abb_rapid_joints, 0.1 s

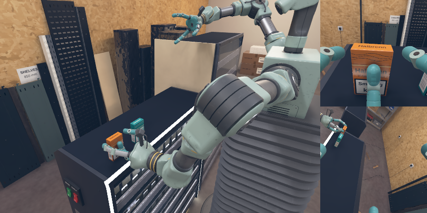R joints 146 36 -140 97 17 44 164, 525 -49 527, 23 93 -29, 97 -21 12, 142, tips 0 -82 147, 71 41 147, -71 41 147. L joints -32 107 -30 113 -49 -76 -50, 467 527 196, 100 -4 -6, 0 -84 54, 63, tips 0 54 146, 47 -28 147, 8 5 130. Torso joints 406. Camera 57 902 616, 48 -76 -45, -85 -53 0
T_ROB_R: MoveAbsJ [145.6,36.5,-140.0,97.5,16.9,44.1,164.0], vmax, fine, tool0;
T_ROB_R: g_MoveTo 142.1;
T_ROB_R: Set_thumb [0.0,-81.8,146.7];
T_ROB_R: Set_index [70.7,40.8,146.7];
T_ROB_R: Set_middle [-70.7,40.8,146.7];
T_ROB_L: MoveAbsJ [-32.2,107.5,-30.0,112.5,-49.4,-75.7,-49.8], vmax, fine, tool0;
T_ROB_L: g_MoveTo 62.7;
T_ROB_L: Set_thumb [0.0,54.5,146.3];
T_ROB_L: Set_index [46.9,-27.6,146.8];
T_ROB_L: Set_middle [7.8,4.6,130.2];
Set_torso [406.0];

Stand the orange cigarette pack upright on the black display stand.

T_ROB_L: MoveAbsJ [-30.5,108.0,-33.3,113.5,-49.3,-77.7,-48.8], vmax, fine, tool0;
T_ROB_L: g_MoveTo 62.4;
T_ROB_L: Set_thumb [0.0,54.9,146.2];
T_ROB_L: Set_index [46.9,-27.4,146.9];
T_ROB_L: Set_middle [7.7,4.6,130.2];
